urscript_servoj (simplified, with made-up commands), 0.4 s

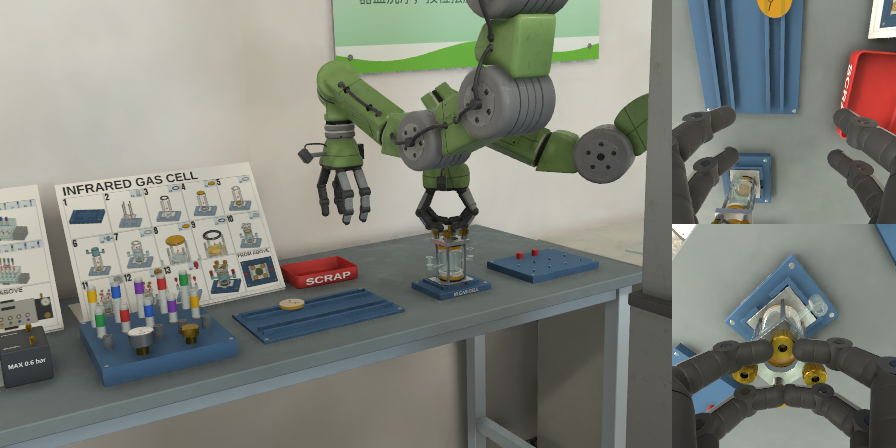R joints -35 9 27 77 115 144 105, 478 39 131, 11 -9 -99, 65 76 0, 12, tips 19 -14 131, 18 14 131, -18 5 130, -18 -6 130. L joints 4 8 48 57 119 148 -65, 561 232 180, 1 0 -100, 100 -1 1, 74, tips 19 45 146, 18 -45 147, -18 -45 146, -18 45 146. Torso joints 837. Base. Camera -702 881 467, 87 -44 -21, -46 -89 -5
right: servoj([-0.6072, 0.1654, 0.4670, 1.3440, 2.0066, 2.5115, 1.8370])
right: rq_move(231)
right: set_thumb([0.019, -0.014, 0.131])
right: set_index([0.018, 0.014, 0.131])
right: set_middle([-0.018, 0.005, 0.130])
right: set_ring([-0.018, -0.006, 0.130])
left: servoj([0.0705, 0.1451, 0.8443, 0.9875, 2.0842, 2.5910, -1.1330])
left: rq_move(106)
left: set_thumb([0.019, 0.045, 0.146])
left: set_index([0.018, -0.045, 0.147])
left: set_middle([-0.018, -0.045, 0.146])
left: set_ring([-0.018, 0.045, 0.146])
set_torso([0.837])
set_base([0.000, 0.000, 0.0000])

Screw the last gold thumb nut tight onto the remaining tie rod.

right: servoj([-0.5974, 0.2432, 0.3977, 1.3167, 1.7755, 2.8098, 2.5589])
right: rq_move(255)
right: set_thumb([0.018, -0.005, 0.126])
right: set_index([0.018, -0.001, 0.124])
right: set_middle([-0.018, -0.005, 0.124])
right: set_ring([-0.018, 0.004, 0.123])
left: rq_move(105)
left: set_ring([-0.018, 0.046, 0.146])
set_base([0.000, 0.000, 0.0001])
